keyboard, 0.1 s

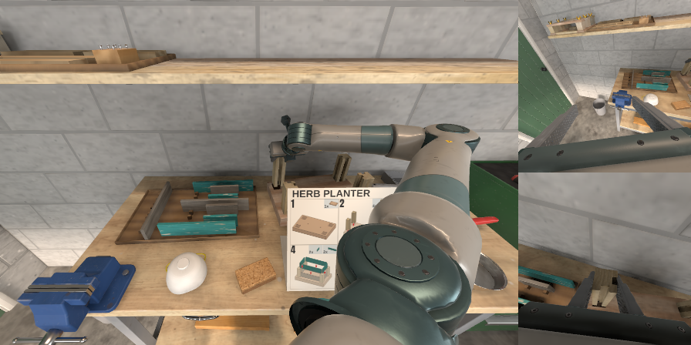R 83 421 704, -14 70 71, 98 1 19, 44. L -427 92 -150, -35 55 76, 92 2 40, 128. Base. Head -49 35. Camera 1489, 0 57 82, 100 0 0

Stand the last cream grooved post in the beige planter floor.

R> f1 x10
